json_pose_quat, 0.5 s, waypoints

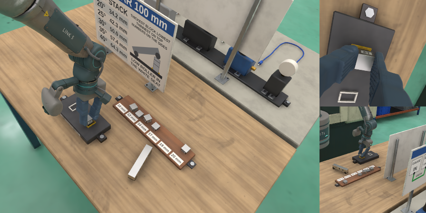R 565 -18 57, -24 -2 -97, -94 25 23, 23. Camera 246 -391 742, 59 22 -78, 49 -86 12
{"arm": {"position": [0.565, -0.018, 0.057], "rotation": [0.101, 0.610, -0.783, -0.068], "gripper": 0.023}}

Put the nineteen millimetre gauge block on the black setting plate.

{"arm": {"position": [0.570, -0.018, 0.052], "gripper": 0.000}}
